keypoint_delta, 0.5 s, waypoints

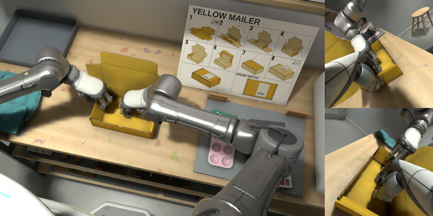R -81 950 435, 0 100 1, -97 0 24, 26, tips 15 30 134, 26 72 135, 7 72 135, -11 43 71. L -211 918 462, 4 100 0, -98 4 20, 9, tips 17 -40 132, 26 -65 135, 5 -66 135, -11 -46 60. Base. Camera 969, 2 90 44, 100 -2 0

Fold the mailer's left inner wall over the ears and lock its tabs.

R501512498503500497495500500t500498501i500504502m500499500r500500500 L497509501511500495494500499t504465483i496518493m500518491r500500500 B500500500
